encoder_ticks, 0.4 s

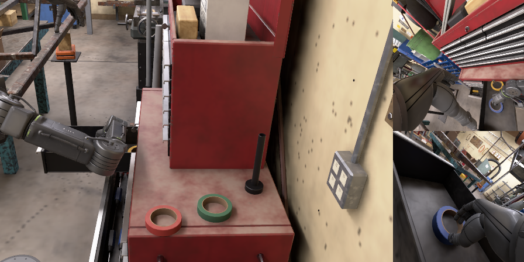R joints 53 48 -74 99 92 -41 -40, 482 -99 56, 4 15 -99, 26 95 16, 29, tips 13 19 104, 20 60 105, 5 60 105, -9 33 55, -18 33 50. L joints 164 2 -115 81 132 -77 65, 405 -73 567, 0 0 -100, -100 0 0, 81, tips 13 10 103, 18 -89 104, 3 -90 105, -11 -90 102, -24 -88 86. Torso joints 732. Camera -353 -1263 955, 68 54 -50, 65 -76 5
2649,2598,1201,3177,3093,1578,1597,29,13,19,104,20,60,105,5,60,105,-9,33,55,-18,33,50,3917,2069,735,2964,3547,1168,2791,81,13,10,103,18,-89,104,3,-90,105,-11,-90,102,-24,-88,86,732

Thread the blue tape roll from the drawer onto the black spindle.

2630,2590,1195,3146,3106,1595,1556,26,13,21,104,20,58,105,5,58,105,-9,33,55,-18,33,50,3917,2069,735,2965,3547,1169,2791,81,13,10,103,18,-89,104,3,-90,105,-11,-90,102,-24,-88,86,732
